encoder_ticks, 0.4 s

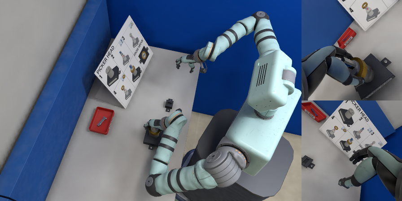R joints 60 75 -62 135 70 -83 96, 416 -197 227, 0 0 -100, 99 17 0, 54, tips 13 6 104, 18 72 105, 4 72 106. L joints 36 34 -60 122 56 -132 138, 387 112 93, 0 0 -100, -94 -34 0, 51, tips 13 -7 105, 18 -70 106, 4 -71 105. Torso joints 305. Base. Camera 117 615 1397, 25 -42 -87, -83 -56 3
2731,2897,1339,3589,2846,1098,3142,54,13,6,104,18,72,105,4,72,106,2459,2433,1368,3431,2680,552,3616,51,13,-7,105,18,-70,106,4,-71,105,305,0,0,2048

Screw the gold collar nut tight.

2731,2896,1338,3589,2846,1098,3142,54,13,5,104,18,73,105,4,72,106,2466,2445,1360,3436,2672,579,3593,35,13,-25,102,17,-59,104,4,-63,104,305,0,0,2048
